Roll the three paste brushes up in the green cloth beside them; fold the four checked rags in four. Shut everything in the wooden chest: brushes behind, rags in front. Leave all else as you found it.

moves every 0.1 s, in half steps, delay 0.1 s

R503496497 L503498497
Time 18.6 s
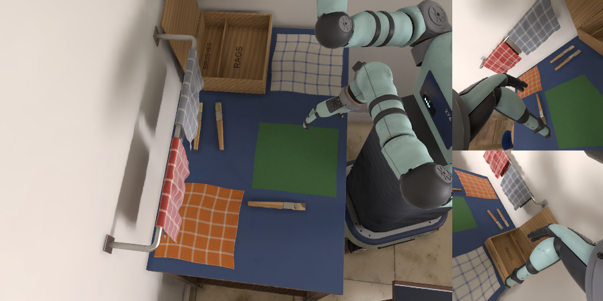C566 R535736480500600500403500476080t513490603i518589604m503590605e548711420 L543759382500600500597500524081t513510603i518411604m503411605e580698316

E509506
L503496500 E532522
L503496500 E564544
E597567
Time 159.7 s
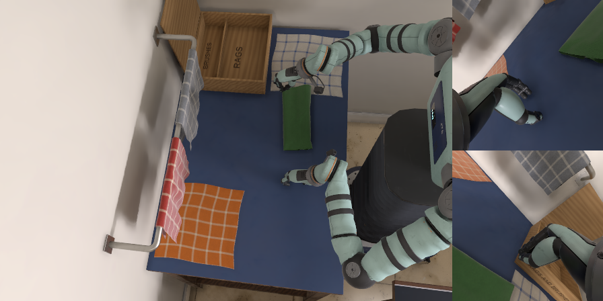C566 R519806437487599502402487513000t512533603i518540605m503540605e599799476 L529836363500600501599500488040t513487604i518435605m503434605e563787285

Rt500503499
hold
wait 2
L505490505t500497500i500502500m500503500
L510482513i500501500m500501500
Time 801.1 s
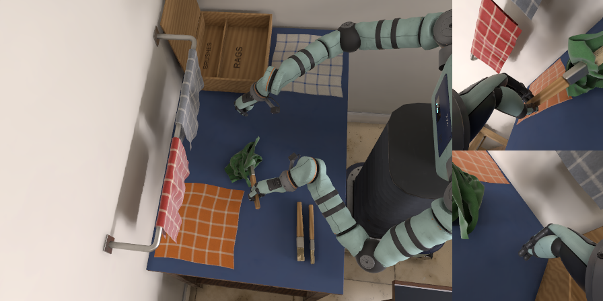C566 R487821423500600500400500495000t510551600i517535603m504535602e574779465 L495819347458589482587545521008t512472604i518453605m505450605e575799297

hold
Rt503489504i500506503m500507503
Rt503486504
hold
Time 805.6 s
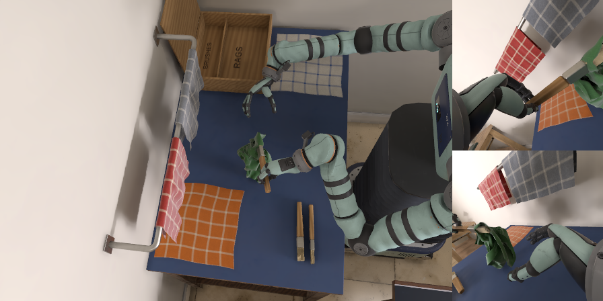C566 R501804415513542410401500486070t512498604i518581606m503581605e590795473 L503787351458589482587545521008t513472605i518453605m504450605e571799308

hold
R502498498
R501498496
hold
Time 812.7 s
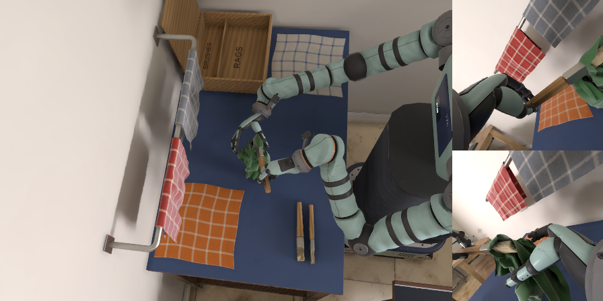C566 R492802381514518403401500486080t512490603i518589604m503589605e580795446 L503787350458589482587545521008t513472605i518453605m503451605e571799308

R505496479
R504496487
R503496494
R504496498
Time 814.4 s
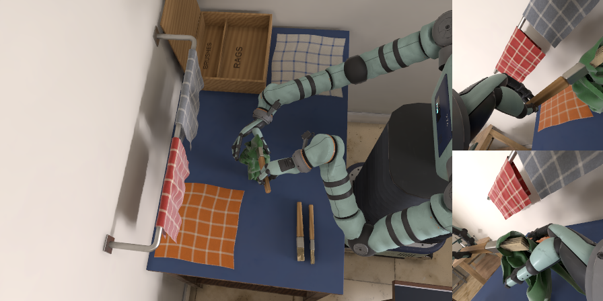C566 R493802377514518403401500486080t512492604i518585605m503587605e580795445 L503787350458589482587545521008t513472605i518453605m503451605e571799308

Rt500506500i500495500m500494500
Rt500505500i500495500
Rt500505500i500496500m500495500
Rt500505500i500495500m500495500
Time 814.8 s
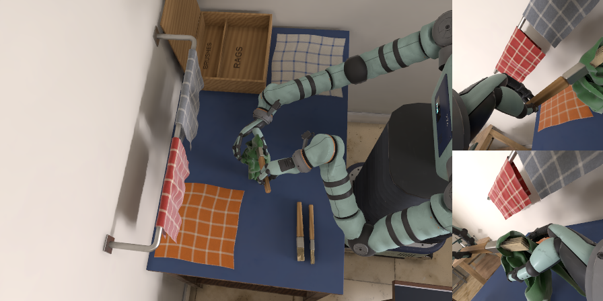C566 R493802377514518403401500486067t513499604i518577605m503580605e580795445 L503787350458589482587545521008t513472605i518453605m503451605e571799308

Rt500505500i500495500m500495500
Rt500505500m500495500
Rt500505500i500495500m500495500
Rt500505500i500495500m500495500
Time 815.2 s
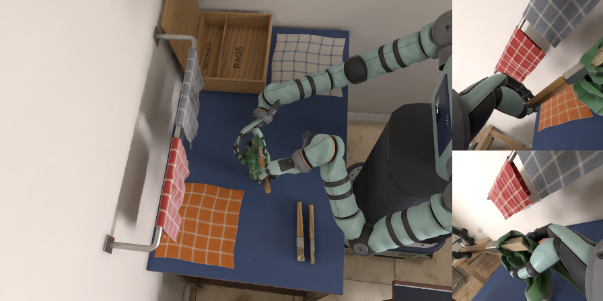C566 R493802377514518403401500486056t513504604i518572605m503574605e580795445 L503787350458589482587545521008t513472605i518453605m503451605e571799308

Rt500505500i500495500m500495500
Rt500505500i500495500m500495500
Rt500505500i500495500m500495500
Rt500505500i500495500m500495500
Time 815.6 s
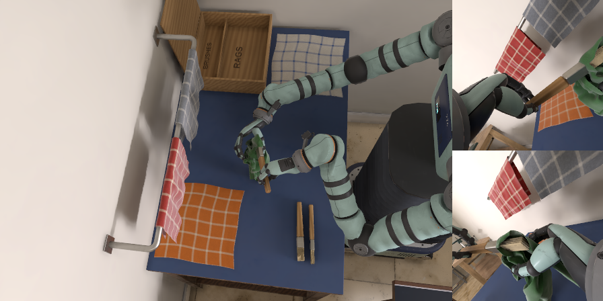C566 R493802377514518403401500486044t513510604i518566605m503568605e580795445 L503787350458589482587545521008t513472605i518453605m503451605e571799308

Rt500504500i500495500m500495500
Rt500504500i500495500m500495500
Rt500504500i500495500m500495500
Rt500504500i500495500m500495500
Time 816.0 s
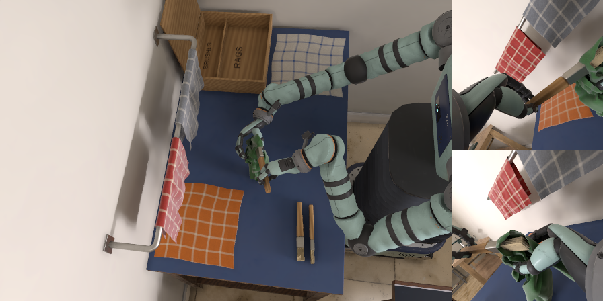C566 R493802377514518403401500486032t513515604i518559605m503561605e580795445 L503787350458589482587545521008t513472605i518453605m503451605e571799308

Rt500504500i500494500m500495500
Rt500504500i500494500m500495500
Rt500505500i500494500m500495500
Rt500505500i500494500m500495500
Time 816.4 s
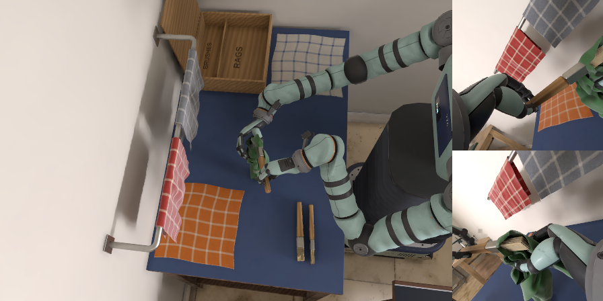C566 R493802377514518403401500486023t513519605i518553606m503556605e580795445 L503787350458589482587545521008t513472605i518453605m503451605e571799308

Rt500505500i500494500m500495500
Rt500505500i500494500m500495500
Rt500505500i500493500m500495500
Rt500505500i500493499m500495500 Lt503470486
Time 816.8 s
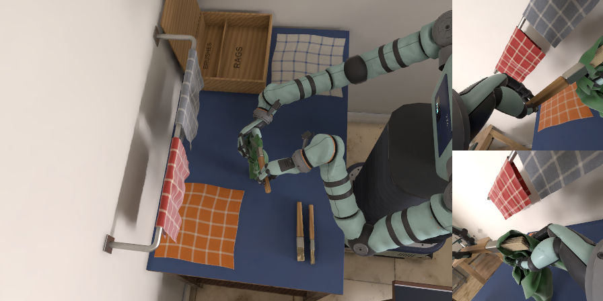C566 R493802377514518403401500486011t513524605i518547606m503550605e580795445 L503787350458589482587545521008t513472605i518453605m503451605e571799308

Rt500506500i500493498m500495500
Rt500506500i500494498m500495500
Rt500507500m500494500
Rt500504499m500494500
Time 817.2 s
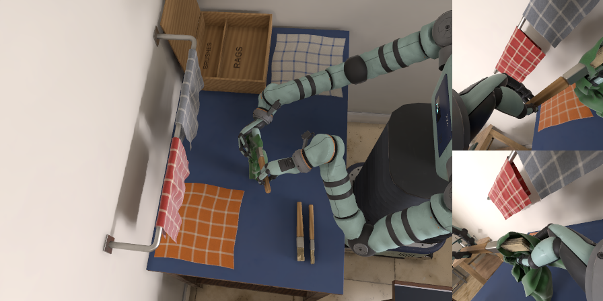C566 R493802377514518403401500486003t513527606i518542605m503545606e580795445 L503787350458589482587545521007t512472605i518453605m503451605e571799308

Rm500494500
Rt501511497m501497498
Rt501516496i499494498m501497497
Rt501520494i498491496m501496496
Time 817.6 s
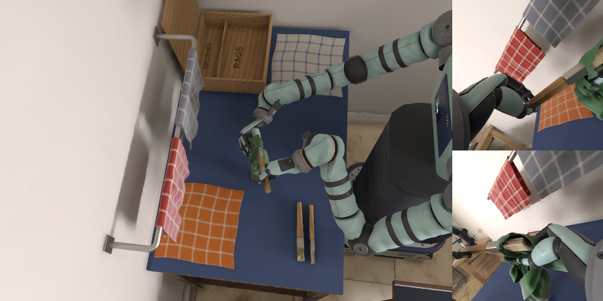C566 R493802377514518403401500486002t513528606i519543606m504542606e580795445 L503787350458589482587545521007t512472605i518453605m503451605e571799308

Rt501519494m500495497
hold
hold
hold
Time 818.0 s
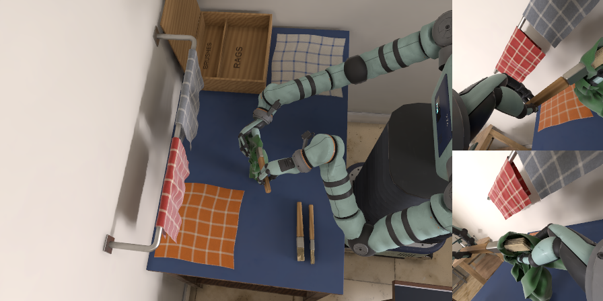C566 R493802377514518403401500486001t512529606i517543606m503543606e580795445 L503787350458589482587545521007t512472605i518453605m503451605e571799308

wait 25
L504496498
L503496494
L503496492
L505496491
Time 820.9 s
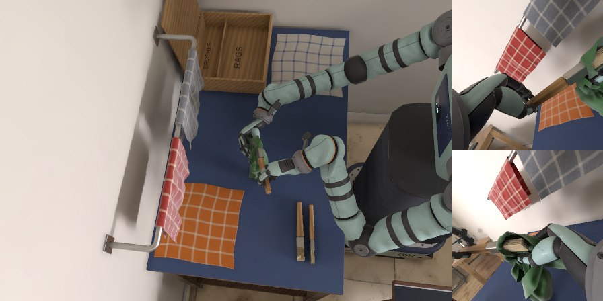C566 R493802377514518403401500486001t512529606i517543606m503543606e580795445 L503787349458589482587545521007t512472605i518453605m503451605e571799307

L505496491
L505496489
L503496490
L503496490
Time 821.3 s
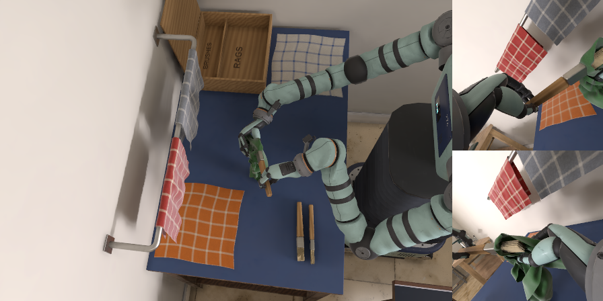C566 R493802377514518403401500486001t512529606i517543606m503543606e580795445 L504787347458589482587545521007t512472605i518453605m503451605e572800306

L503496492
L503496494
hold
L504494499
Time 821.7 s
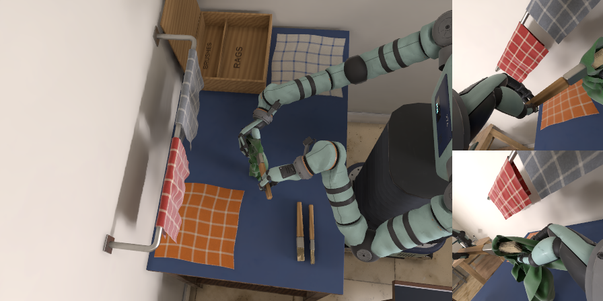C566 R493802377514518403401500486001t512529606i517543606m503543606e580795444 L504787346458589482587545521007t512472605i518453605m503451605e572800305

hold
hold
L503496496
L503496494
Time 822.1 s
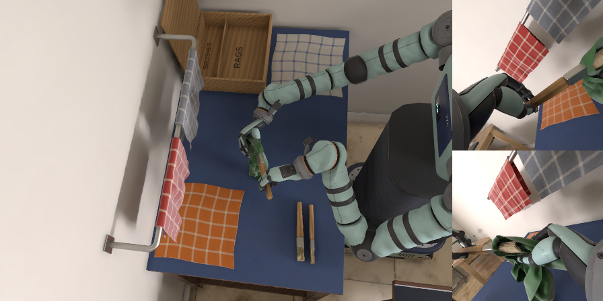C566 R493802377514518403401500486001t512529606i517543606m503543606e580795444 L504786345458589482587545521007t512472605i518453605m503451605e573800304

L503496492e498494486
L505496489
L505496489
L505496489
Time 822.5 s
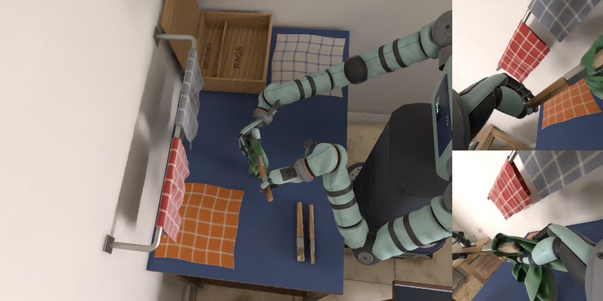C566 R493802376514518403401500486001t512529606i517543606m503543606e580795444 L504786343458589482587545521007t513472605i518453605m503451605e573799302

L505496489
L505496489
L503494492
L503494492
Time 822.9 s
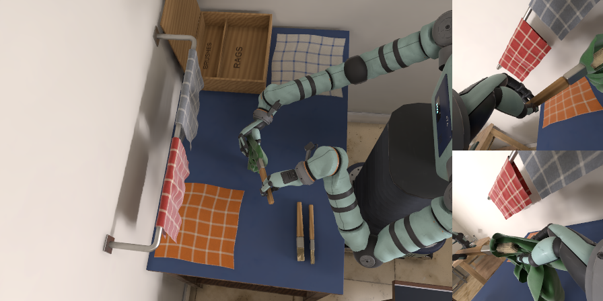C566 R493802376514518403401500486001t513529606i517543606m503542605e580795444 L505787342458589482587545521007t513472605i518453605m503451605e574799301

L503494494
hold
hold
hold
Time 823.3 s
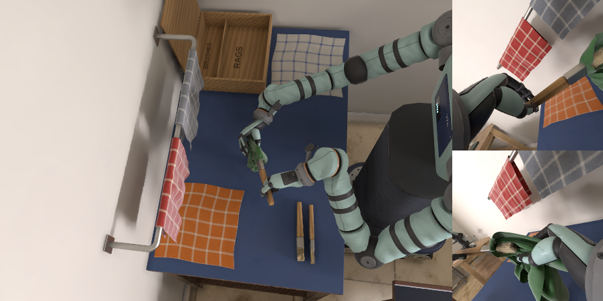C566 R493802376514518403401500486001t514529606i517543606m503542605e580795444 L505786341458589482587545521007t513472605i518453605m503451605e574799300

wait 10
Lt501470485m501509495
hold
hold
Lm500508497
hold
hold
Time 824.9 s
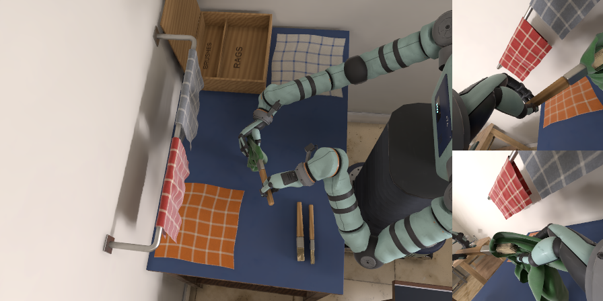C566 R493802376514518403401500486001t514529606i517543606m503542605e580795444 L505786341458589482587545521007t513472605i518453605m504451605e574799300

hold
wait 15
Rt501521492i500487495m501495497
Rt502529488i499482492m501492496
Rt502531485i497480490m501491495
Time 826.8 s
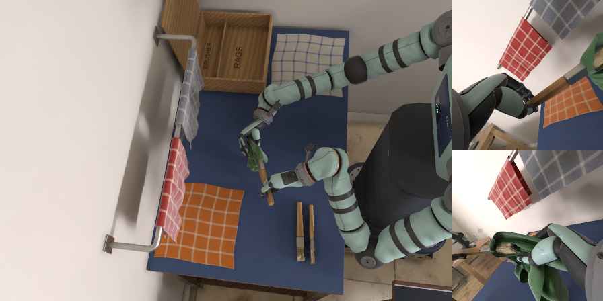C566 R493802376514518403401500486001t515529606i520543606m503542605e580795444 L505786341458589482587545521007t513472605i518453605m504451605e574799300

Rt502533485m501490495
Ri496480490
hold
hold
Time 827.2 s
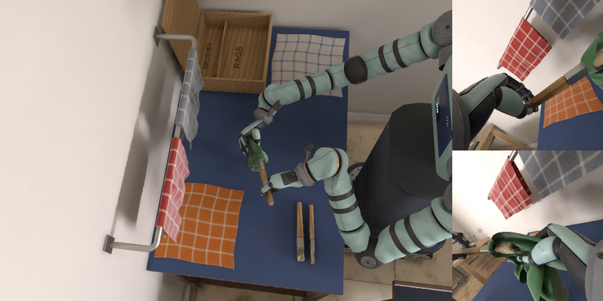C566 R493802376514518403401500486000t514530606i518543606m502540605e580795444 L505786341458589482587545521007t513472604i518453605m504451605e574799300

hold
L503494496
hold
L503494494
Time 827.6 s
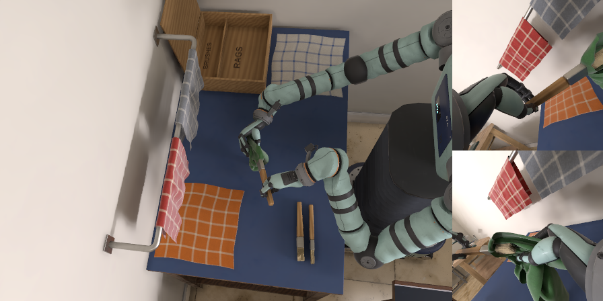C566 R493802376514518403401500486000t514530606i519543606m502540605e580795444 L505786341458589482587545521007t513472605i518453605m504451605e574799300

L503494492
L503494492
L505494491
L505494491
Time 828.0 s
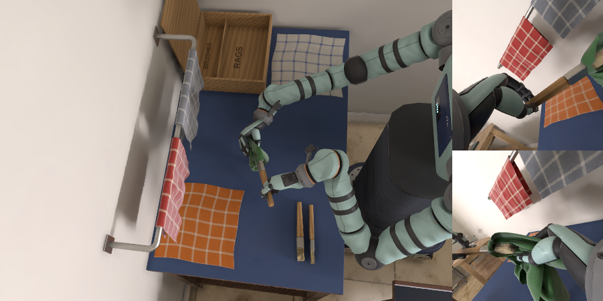C566 R493802376514518403401500486000t514530606i519543606m502540605e580795444 L505786340458589482587545521007t513472605i518453605m504451605e574799299

hold
L503494494
hold
hold
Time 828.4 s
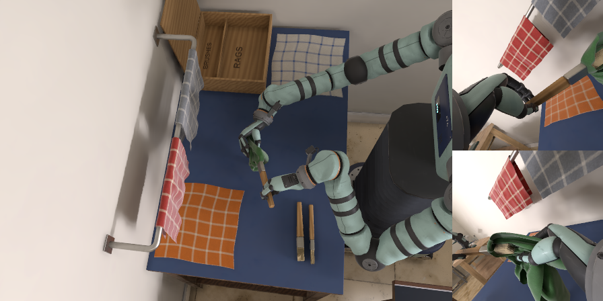C566 R493802376514518403401500486000t515530606i519543606m502540605e580795444 L505786339458589482587545521007t513472605i518453605m504451605e575800298

L503494494
L503494492
Ri496479489 L505494491
L505494489
L505492489
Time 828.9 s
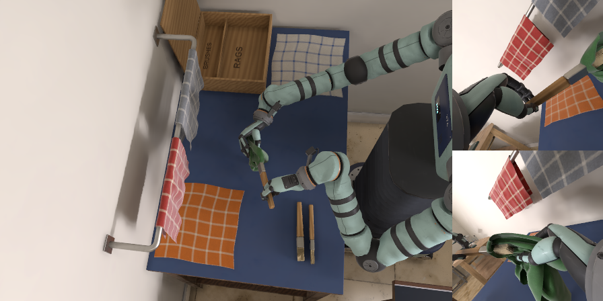C566 R493802376514518403401500486000t515530606i519543606m502539605e580795444 L505786338458589482587545521007t513472605i518453605m504451605e575800298

L503492490
L503494490
hold
hold
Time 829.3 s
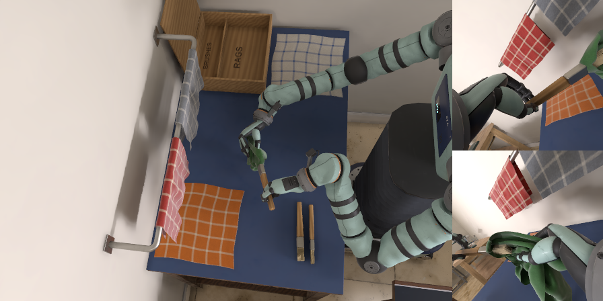C566 R493802376514518403401500486000t516530606i519544606m502539604e580795444 L505786337458589482587545521007t513472605i518453605m504451605e575800297

L503492494
hold
hold
L503494494
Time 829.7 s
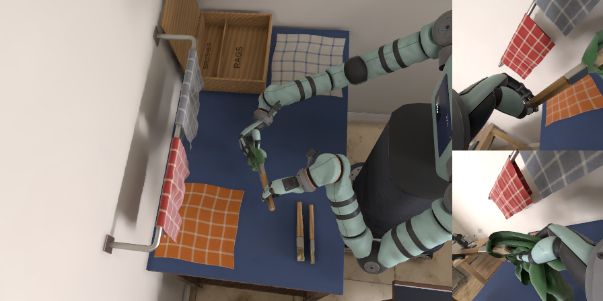C566 R493802376514518403401500486000t516530606i519543606m502539604e580795444 L505786337458589483587545521007t513472605i518453605m504451605e575800297

L505494491
L505494489
L505492489
L505492489
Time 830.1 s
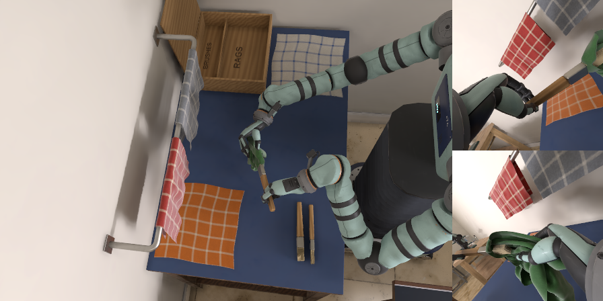C566 R493802375514518403401500486000t516530606i519543606m502538604e580795444 L506786336458589483587545521007t513472605i518453605m504451605e576800296

L502494488e498492486
L502494488t500471486
L505492489t503470486i498519491m500509496
hold
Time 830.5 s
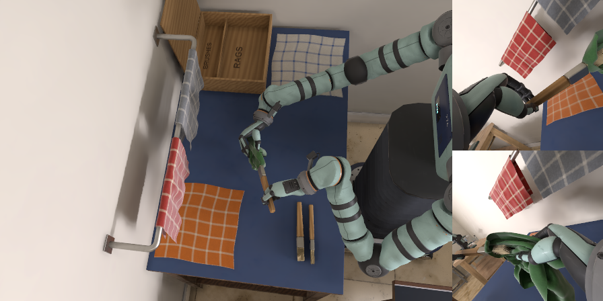C566 R493802375514518403401500486000t517530606i519544606m503537603e580795444 L506786335458589483587545521008t514472605i518453605m504451605e576799294

hold
L503494494
hold
hold
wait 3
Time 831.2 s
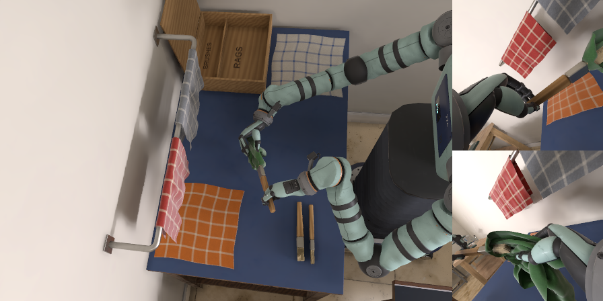C566 R493802375514518403401500486000t517530606i519544606m503537603e580795444 L506786335458589483587545521008t516472605i519452606m505451605e576799294

hold
Lt499471485i497520490
hold
hold
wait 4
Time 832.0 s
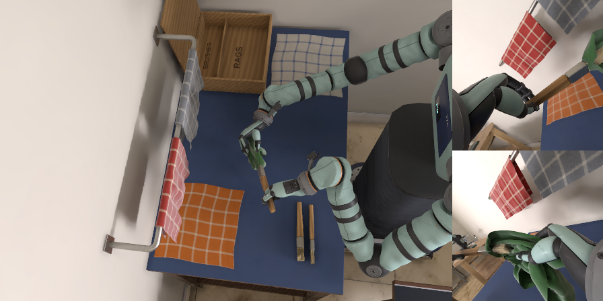C566 R493802375514518403401500486000t517530606i519544606m503537603e580795444 L506786335458589483587545521008t515471604i519452606m505450605e576799294

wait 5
Lt499471486
hold
hold
hold
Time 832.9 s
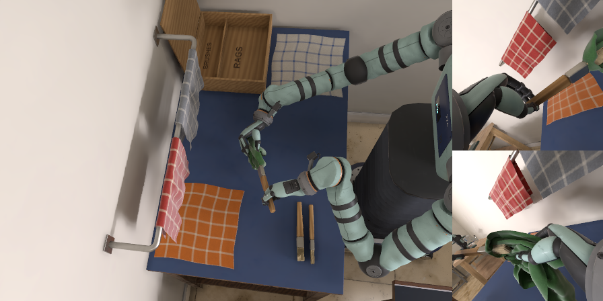C566 R493802375514518403401500486000t517531606i519544606m503537603e580795444 L506786335458589483587545521008t515471604i519452606m505450605e576799294

hold
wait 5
Lt498471486
hold
hold
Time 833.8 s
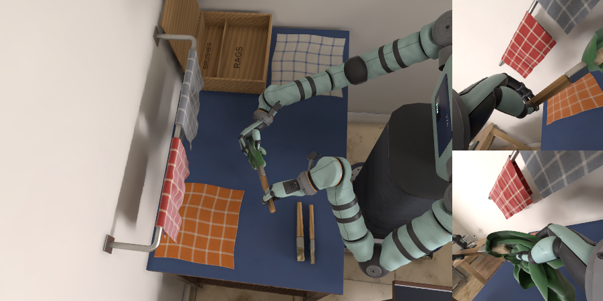C566 R493802375514518403401500486000t517531606i519544606m503537603e580795444 L506786335458589483587545521007t515471604i519452606m505450605e576799294

hold
hold
hold
hold
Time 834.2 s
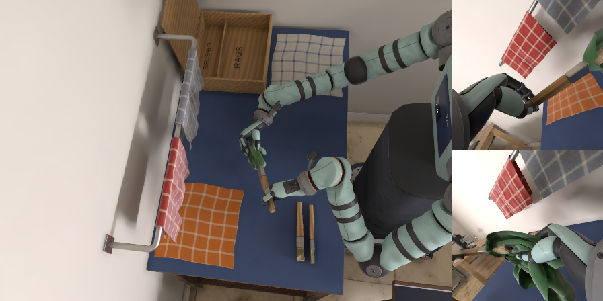C566 R493802375514518403401500486000t517531606i519544606m503537603e580795444 L506786335458589483587545521007t514471604i519452606m505450605e576799294

Rt501537479i495474485m502493495 Lt500467483i497523488m499511494
Rt501539478i495473485m502492495 Lt500467482i497523487
Rt501539477 Lt500466482i497524487m500512494
Ri495472484
hold
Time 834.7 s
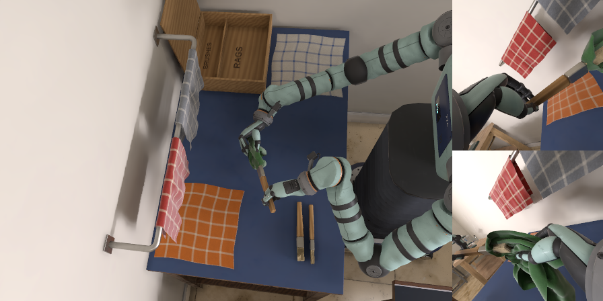C566 R493802375514518403401500486000t517531606i519544606m503536603e580795444 L506786335458589483587545521007t514471604i518453605m503451605e576799294

hold
L503494492m500511494
hold
L505492489
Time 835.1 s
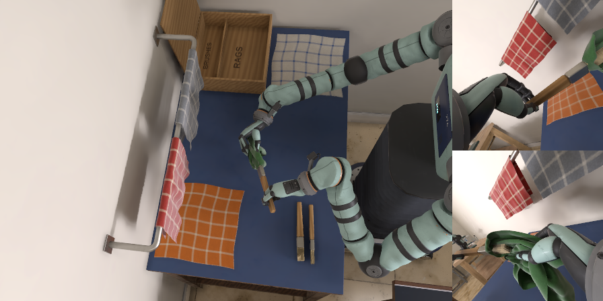C566 R493802375514518403401500486000t517531606i519544606m503536603e580795444 L506786335458589483587545521007t514471604i518453605m504451605e576799294

L504492487
L504492487t504465481
L504492487
L504492487
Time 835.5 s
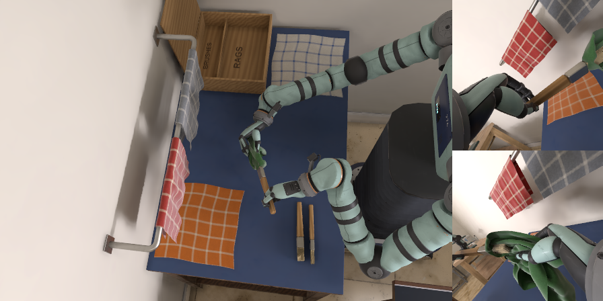C566 R493802375514518403401500486000t518531606i519544606m504536603e580795444 L506786333458589483587545521007t515472604i518453605m503451605e577799293

L503492490
L503492490
hold
hold
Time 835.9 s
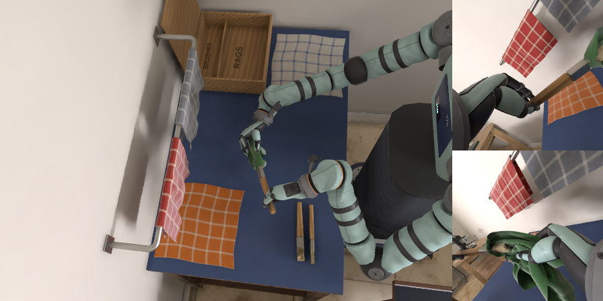C566 R493802375514518403401500485000t518531606i519544606m504536603e580795444 L506786333458589483587545521007t517472605i518453605m503451605e577799292

hold
L503492492
R500500514 L503492490
L504492487
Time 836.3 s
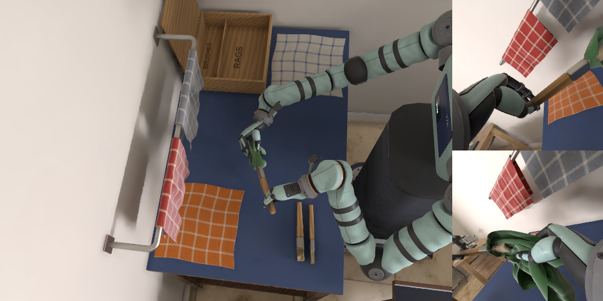C566 R493802375514518403401500485000t518531606i519544606m504535603e580795444 L506786333458589483587545521007t517472605i518453605m503451605e577799292

L504492485
L504492485
R500500514500502500500 L504492485
hold
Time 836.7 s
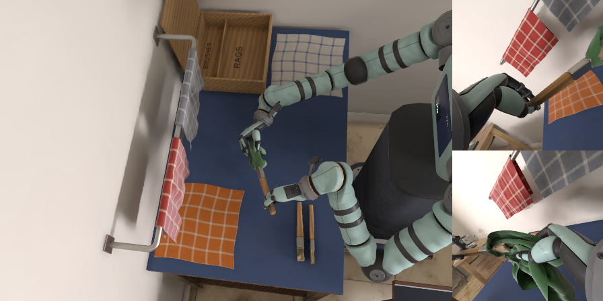C566 R493802375514518403401500486000t518531606i519544606m504535603e580795444 L506786331458589483587545521007t518472605i518453605m503451605e578799291

L502492488
hold
R498500516
hold
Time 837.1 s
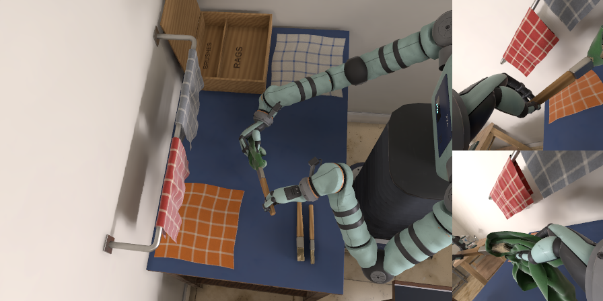C566 R493802375514518403401500486000t518532606i519545606m504535603e580795444 L506786331458589483587545521007t518472605i518453605m503451605e578799290

hold
L505492489
hold
L504494487
